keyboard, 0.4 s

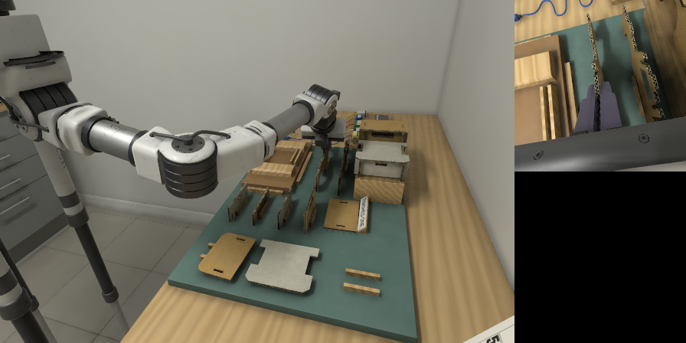R 176 389 870, 20 77 61, 95 1 -32, 3. Base. Camera 481, -3 47 88, 100 7 0

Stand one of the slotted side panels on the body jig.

> a49 r45 w13 x3
